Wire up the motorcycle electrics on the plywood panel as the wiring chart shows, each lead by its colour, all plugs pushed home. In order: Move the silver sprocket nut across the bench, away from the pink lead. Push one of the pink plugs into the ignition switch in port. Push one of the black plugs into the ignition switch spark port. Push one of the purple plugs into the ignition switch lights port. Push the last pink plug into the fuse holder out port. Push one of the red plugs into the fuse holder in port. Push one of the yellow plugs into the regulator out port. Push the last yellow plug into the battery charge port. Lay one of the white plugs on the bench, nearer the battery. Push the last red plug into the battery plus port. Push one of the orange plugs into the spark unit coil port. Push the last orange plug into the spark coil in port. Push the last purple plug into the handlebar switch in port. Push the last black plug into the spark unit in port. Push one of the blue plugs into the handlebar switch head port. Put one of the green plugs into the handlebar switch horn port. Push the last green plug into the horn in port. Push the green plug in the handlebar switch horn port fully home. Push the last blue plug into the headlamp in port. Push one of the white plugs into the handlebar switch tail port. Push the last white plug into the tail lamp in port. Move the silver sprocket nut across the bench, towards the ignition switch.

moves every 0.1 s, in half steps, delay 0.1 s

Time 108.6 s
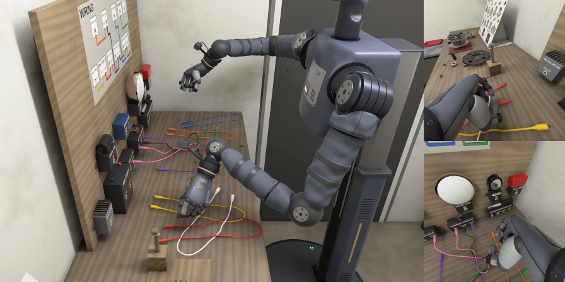C531 R479641578476585453429517568010t518529607i518565608m506543575r490540566l479539560e575606630 L479685447449586503502498600010t517471607i518435608m506457574r490460566l478461560e568663425

L498512499
hold
hold
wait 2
L487504494
L474512489
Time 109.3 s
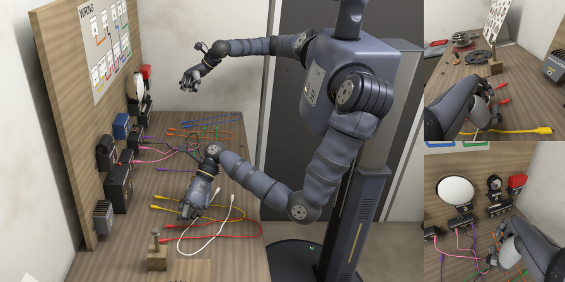C531 R479641578475584452429517568010t518529607i518565608m506543575r490540566l479539560e575605631 L478688446448586499498500600010t517471607i518435608m506457574r490460566l478461560e567663427

L470530489502504501500
L474548490502506501500
L485544493
L495532498
L500524500e499498497
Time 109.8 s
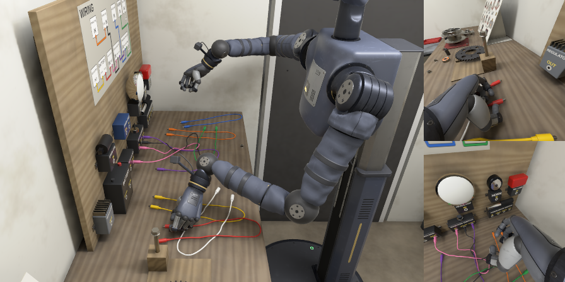C531 R479641578475584452429517568010t518529607i518565608m506543575r490540566l479539560e575605631 L472697444448586501500499600010t517471607i518435608m506457574r490460566l478461560e566662428

L502518501
L500512500
L500510500
hold
L500508500
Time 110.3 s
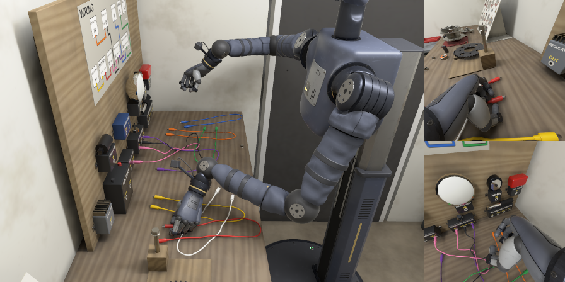C531 R479641578475584452429517568010t518529607i518565608m506543575r490540566l479539560e575605631 L472700444448586500501500600010t517471607i518435608m506457574r490460566l478461560e566662427

R498500499 Lr499500500
Lt500495500i500505500
hold
Li501505500
Li501505500r501500500
